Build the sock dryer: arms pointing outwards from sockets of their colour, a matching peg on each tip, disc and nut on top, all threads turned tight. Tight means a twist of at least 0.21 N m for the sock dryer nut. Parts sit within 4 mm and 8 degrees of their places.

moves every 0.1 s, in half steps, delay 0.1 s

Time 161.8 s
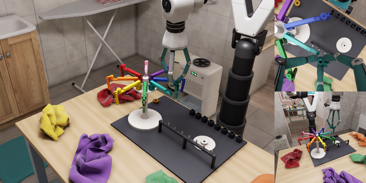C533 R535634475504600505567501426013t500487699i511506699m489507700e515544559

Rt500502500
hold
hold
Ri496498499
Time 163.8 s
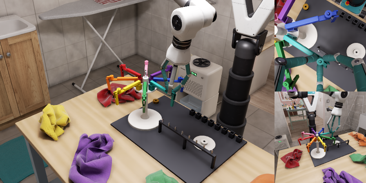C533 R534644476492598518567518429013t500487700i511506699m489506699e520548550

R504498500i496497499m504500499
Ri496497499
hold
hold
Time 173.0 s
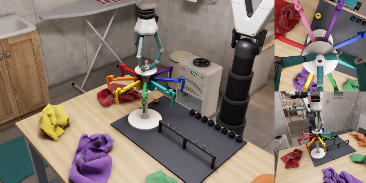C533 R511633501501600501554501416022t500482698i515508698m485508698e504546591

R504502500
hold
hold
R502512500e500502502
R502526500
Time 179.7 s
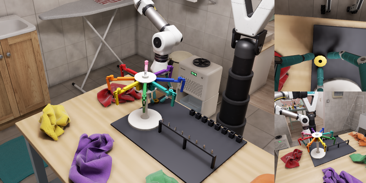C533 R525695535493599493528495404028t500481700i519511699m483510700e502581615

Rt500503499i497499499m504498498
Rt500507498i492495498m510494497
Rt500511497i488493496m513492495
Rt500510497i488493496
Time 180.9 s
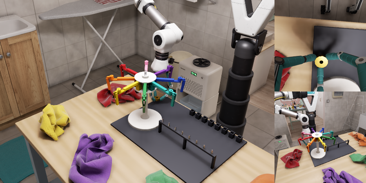C533 R526691536492599493528495404024t500483699i518510699m485509699e502579618

R517384519504460500500
R515366521506436500500
R511358517508416499500
R507358511510404499500
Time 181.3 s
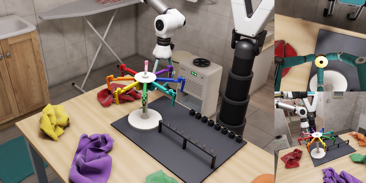C533 R529671539494600493551497414024t500483699i518510699m485509699e503567626

R502364502510396499500e510428523
R497370492508394499500e509430513
R493378481506392498500
R490386471504392496500
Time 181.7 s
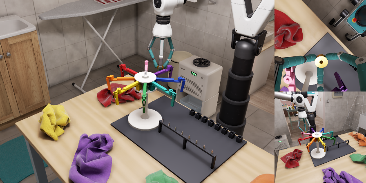C533 R528648540498600495591499458024t500483699i518510699m485509699e505555629

R487400457504392496500
R482412443502392496500
R479430424502390496500e495462435
R476448410500392496500e494470419
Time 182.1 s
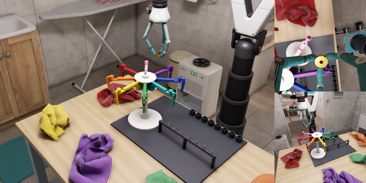C533 R526631532503600497598498520024t500483699i518510699m485509699e504547621

R473470396498392496500e493484405
R468488389496396494500m513494496e493500399
R465502395496408494500e497508404
R462508409496424496500e500512418
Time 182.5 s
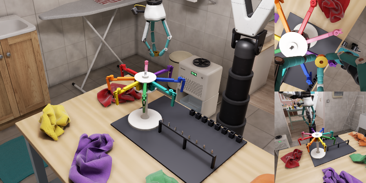C533 R521627515507600500567495574024t500483699i518510699m485509699e503545603

R467510429496446498500
R474506448496466500500
R484504471496482500500
hold
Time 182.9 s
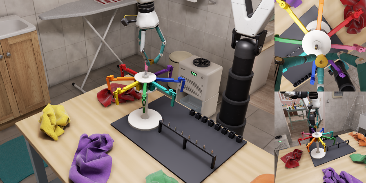C533 R515628504509600501543495590024t500483699i518510699m485510699e504547594

hold
hold
hold
R496506496500500502500
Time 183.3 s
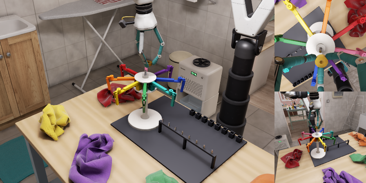C533 R514629502509600500539496592024t500483699i518510699m485510699e504547593

R488512493502500502500
R486518493
R490520495t500508498i487494496m512492496
R498516498500500502500
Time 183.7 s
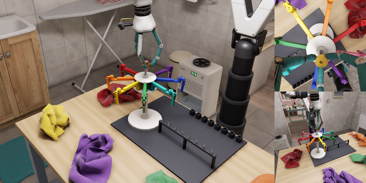C533 R512631501509600501539495592024t500483699i518510699m485510699e503549591

R502512500
R504510500
R502510500t500508498m512494496
R502508500
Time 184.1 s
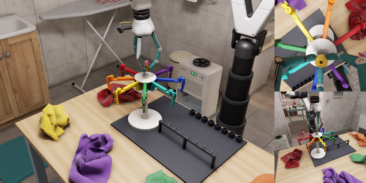C533 R511634501508600501539496592024t500483699i517510699m484509700e503550591

Rt500507498i489494496m512495496
hold
Ri490494497m511495496
hold
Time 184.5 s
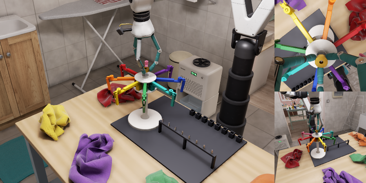C533 R511635501508600501539496592024t500483699i517510699m485509699e503551591

Ri489494496
hold
R504496500
hold
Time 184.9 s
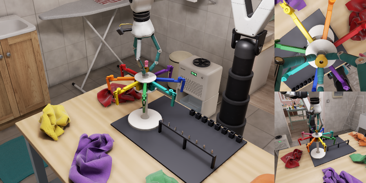C533 R511635501508600501539496592024t500483699i517510699m485510699e503551591

R506496500
Ri488494496m512494496
R504496500
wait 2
R504510500
R504522500
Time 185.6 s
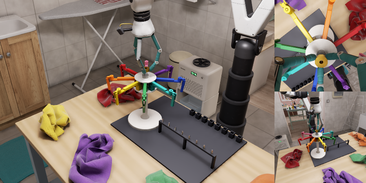C533 R511635501508600501539496592024t500483699i517510699m485510699e503550591

R504522500e498510498
Re500500500
Rt500506498i490496497m509495497
Rt500505498i491496497m508495497
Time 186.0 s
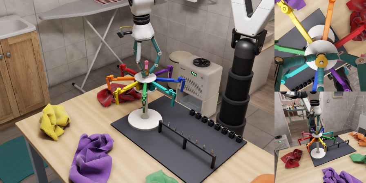C533 R511638501508600501539496592024t500483699i518510699m485510699e503551591

Rt501506498i489495496m510494496
Rt501507498i487494496m511494496
Rt500504499i494497498m506497498
Rt500500501i500500501m500500501
Rt500499500i501501500m499500500
Rt500498500i501501500m499501500
R504498502500486504500t500498500i502501500m498501500
R506496502497464508500t500497500i502501500m497502500
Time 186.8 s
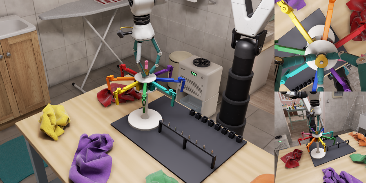C533 R511638501508600501539496592028t500481699i520511699m483510699e503551591

R506494502495444510500t500495500i504502500m495502500
R508494503495434512500t500495500i502501500
R506494502497444510500
R506496502500466506500
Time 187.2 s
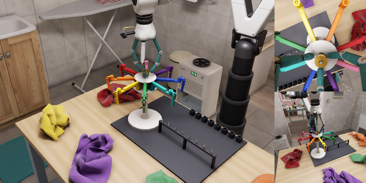C533 R511638501503600500514499599037t500476699i523513699m479512699e503552592

hold
hold
hold
hold
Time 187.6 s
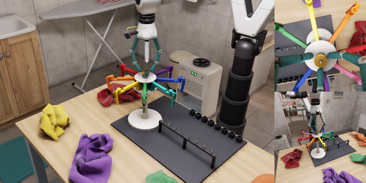C533 R511638502500600500499500600038t500475699i523513699m478513699e503552592

Rt500505500i496498500m504497500
hold
Rt500505500m504498500
Rt500503500i497498500m503498500
Rt500501500i500499500m501500500
Rt500505499i494496499m507496498
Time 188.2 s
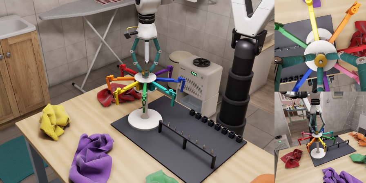C533 R511638502500600500499500600026t500482699i518510699m484509699e503552592

Rt500509497i489494496m512493496
Rt500510496i487493495m513492495
R502498500498514500500t500509497i488493496e500496504
R504498500498542502500i489493496
R504498500500576502500t500509497i488493496m513492495
R502498500500610502500t500510497e502492498
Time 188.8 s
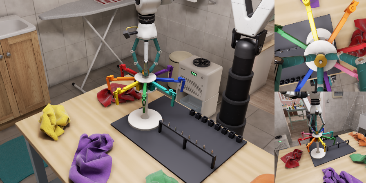C533 R511638502500600500513500599024t500482699i517509699m485509699e503551592

R502498500500632500500i486494496
R502498500500642500500m513491495
R504498500500646500500i486493495e502490498
R504498500500646500500t500511497
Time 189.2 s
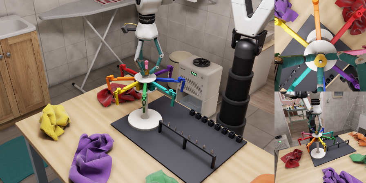C533 R511638501500600500577500563024t500482699i517509699m485509699e503550592

R504498500500648500500
R504498500500648500500e502490500
R504498500500648500500
R504498500500648500500e502488500
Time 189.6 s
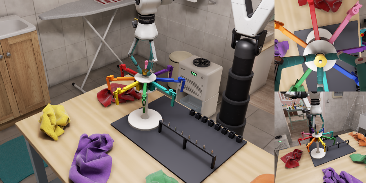C533 R511638501500600500598500482024t500482699i517509698m484509699e504547591

R506498500500648500500
R506498500500648500500e502488500
R506498500502648500500
R506498500502646500500e504486496
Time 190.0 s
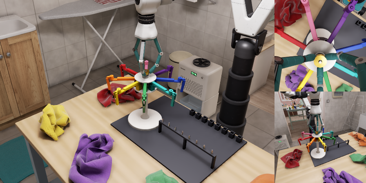C533 R511638502500600500549500413024t500482699i516509698m484509699e504545591

R506498500500646500500
R506498500500648502500e504486498
R506498498500648500500
R506498498500648500500e504484496
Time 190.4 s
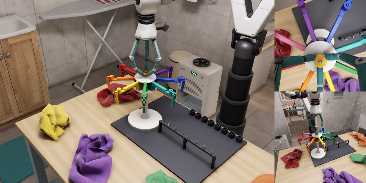C533 R511638502500600500466500406024t500482699i516510698m484509699e505543590

R506498498500648500500
R504498498500648502500e506480498
R504498498500648502500i488492496m514490495
R504498498500648502500
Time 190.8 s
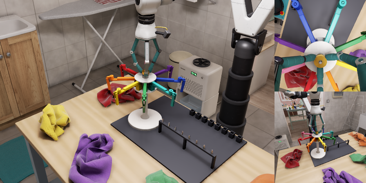C533 R511638502500600500406500466024t500483699i516510698m484509699e506539589

R504498498498646500500e504486502
R504498498498646500500
R504498498500634500500e506482498
R504498498500614502500
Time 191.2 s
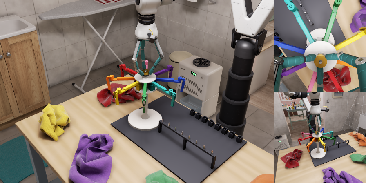C533 R511638502500600500408500539024t500483699i516510698m484509699e507537589

R504498498500582502500
R504498498500546502500
R502498498500520500500
hold
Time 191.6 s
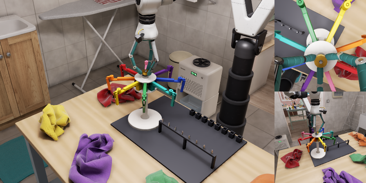C533 R511638502500600500442500581024t500483699i517510699m484509699e508535588

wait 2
Rt500505499i493496498m507495498
Rt500501500i500500501m500500501
Rt500499500i501500500m499500500
R504498500500496500500t500498500i501501500m499500500
R502498500500474500500t500498500i502501499m499500499
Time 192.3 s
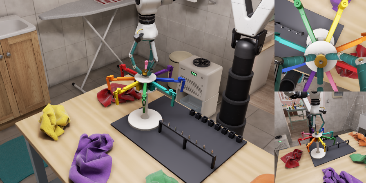C533 R511638502500600500444500583027t500482699i518511699m482510700e508535588

R504498500500446500500t500497500i502501500m498501500e496510506
R504498500500412500500t500497500i503501500m497502500
R504498500500388500500t500497500i501500500e493516508
R504498500500372500500t500497500i501500500
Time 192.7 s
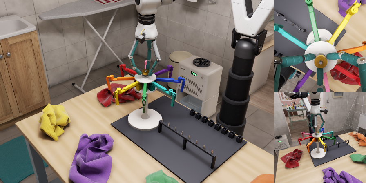C533 R511638501500600500419500558033t500478699i520512699m480511699e507537589

R504498500500364500500i501500500m499501500e491522507
R504498500500362500500t500498501
R502498502500362500500e493518508
R502498502500362500500
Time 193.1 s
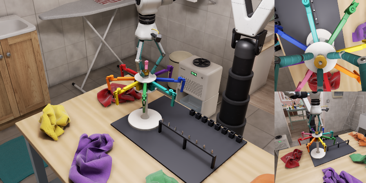C533 R511638501500600500400500493037t500476699i521512699m478512700e506539589

R502496500500362500500
R504498500500362500500e494520506
R504498500500362500500
R504498500500362500500e496514504
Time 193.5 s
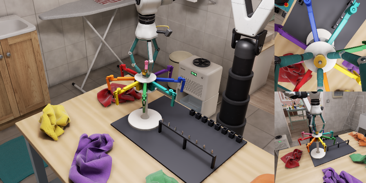C533 R511638502500600500444500417037t500475700i521512699m478512700e505543591

R504498500500362500500
R504498500500362500500e496514506
R502498500502362500500
R502496500500360500500e498510500
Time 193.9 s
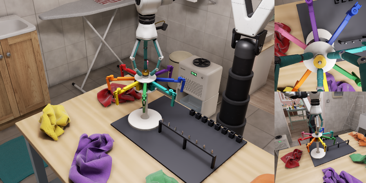C533 R511638502500600500512500401037t500475700i521512699m478512700e504545591

R504498500500360500500
R504498500500362500500
R504498500500362500500e496516506
R504496500500362500500
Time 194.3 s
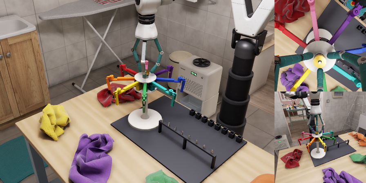C533 R511638502500600500581500441037t500475700i521512699m478512700e504547591

R504498500500362500500e498508502
R504498500500362500500
R502498500500362500500
R502498500500362500500e498510502
